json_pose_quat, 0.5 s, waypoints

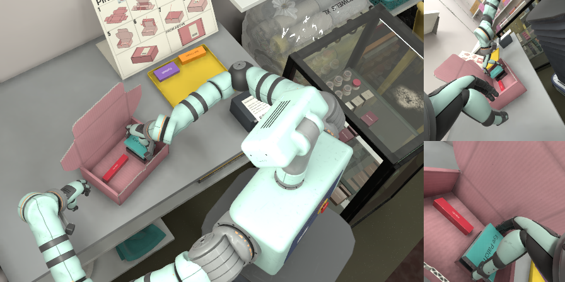R 493 9 914, 0 1 -100, 100 1 0, 81, tips 13 -10 103, 17 84 106, 3 83 105. L 462 283 1011, 2 -9 -100, -18 98 -9, 34, tips 13 -16 104, 18 -63 105, 4 -63 105. Base. Camera -76 549 2340, 24 -42 -87, -80 -60 7
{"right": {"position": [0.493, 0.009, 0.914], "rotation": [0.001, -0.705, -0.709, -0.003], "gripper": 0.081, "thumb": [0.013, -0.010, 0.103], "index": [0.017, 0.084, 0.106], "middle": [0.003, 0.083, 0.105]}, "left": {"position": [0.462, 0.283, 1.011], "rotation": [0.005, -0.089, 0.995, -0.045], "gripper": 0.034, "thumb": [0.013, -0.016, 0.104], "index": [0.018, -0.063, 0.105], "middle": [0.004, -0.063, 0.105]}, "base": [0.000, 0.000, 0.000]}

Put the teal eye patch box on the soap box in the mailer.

{"right": {"position": [0.493, 0.008, 0.889], "rotation": [0.002, -0.705, -0.709, -0.003], "thumb": [0.013, -0.012, 0.103], "index": [0.018, 0.087, 0.105], "middle": [0.003, 0.086, 0.105]}, "left": {"position": [0.462, 0.281, 1.012], "rotation": [0.004, -0.085, 0.995, -0.045], "index": [0.017, -0.063, 0.105], "middle": [0.003, -0.062, 0.106]}}
